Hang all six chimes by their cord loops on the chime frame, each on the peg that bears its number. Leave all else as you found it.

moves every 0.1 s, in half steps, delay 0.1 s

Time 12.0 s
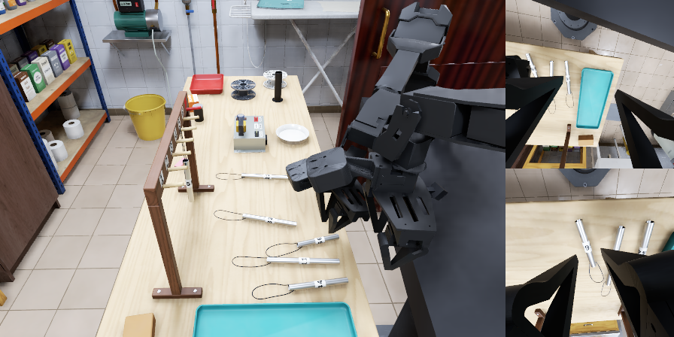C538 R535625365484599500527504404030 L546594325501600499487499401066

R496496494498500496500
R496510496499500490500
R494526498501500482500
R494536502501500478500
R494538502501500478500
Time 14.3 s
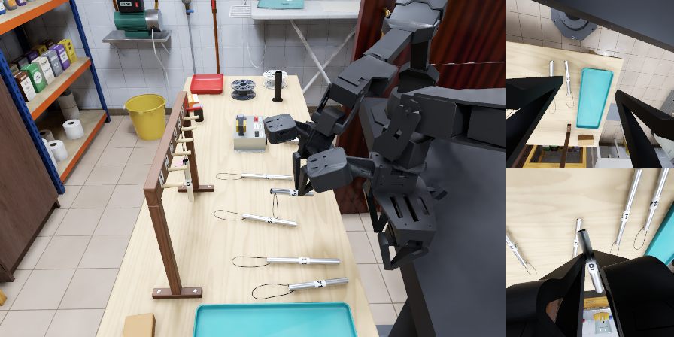C538 R519608375470595497525505403011 L546594325501600499487499401066

R400328554483502553500
R400324556483504553500
R402320558483504553500
R404316558483504555500
R410318557481502553500
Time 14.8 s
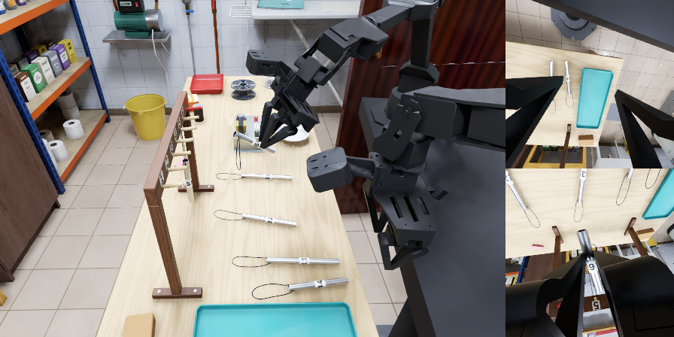C538 R501587384444582492522506403011 L546594325501600499487499401066

R423324553483502549500
R443350545485502541500
R464376532488502531500
hold
hold
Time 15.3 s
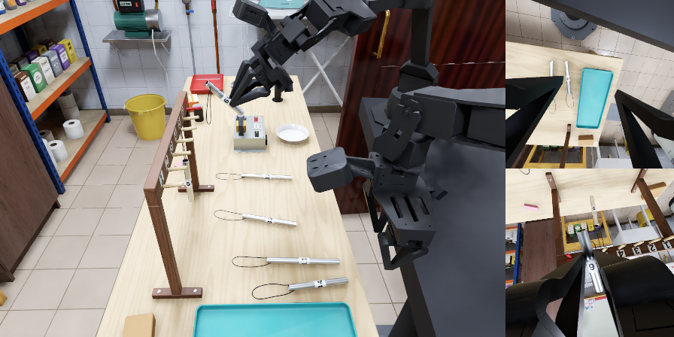C538 R488570392428568490520506402011 L546594325501600499487499401066

hold
R501426508
hold
R490456505491500509500
R472496502494500504500
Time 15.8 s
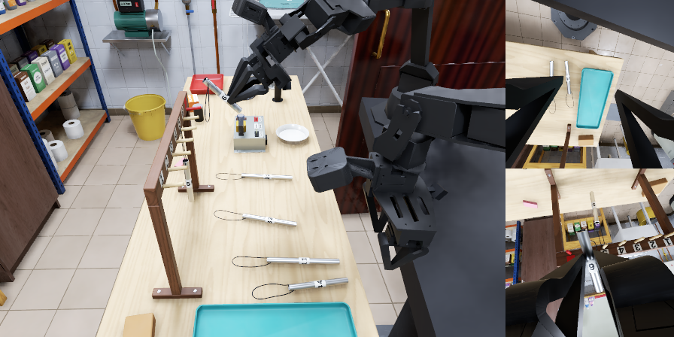C538 R487570392427568490519506402011 L546594325501600499487499401066

R458516501496500500500
R450530503
R450524505
R451508507496502504500
R461488518493502514500
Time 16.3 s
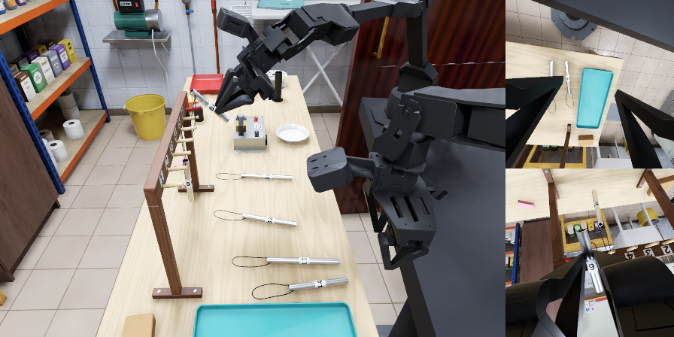C538 R480576392428569489520505402011 L546594325501600499487499401066

R478472533491504521500
R488482531490506531500
R493488522489506541500
R492506507491506548500
R488542497495502546500
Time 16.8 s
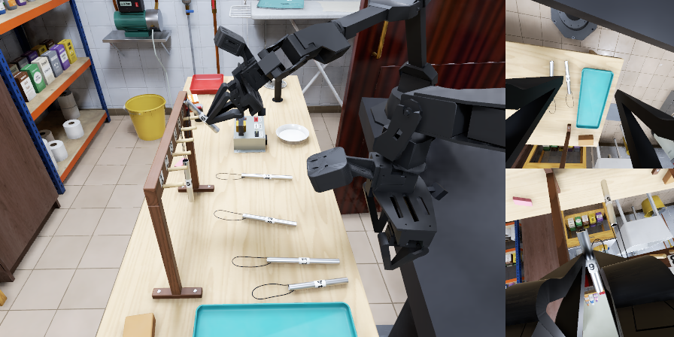C538 R475583397420559491514504401011 L546594325501600499487499401066

R485562489501500546500
R479574485505500548500
R473576476507498551500
R472556468507496553500
R472540466507496553500
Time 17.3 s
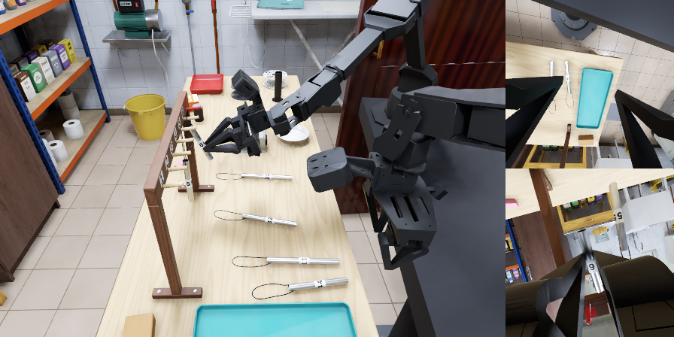C538 R471597395405532493509504400011 L546594325501600499487499401066

R474532466507496549500
R480518471506498540500
R485506477502498530500
R491494485501498520500
R495484490
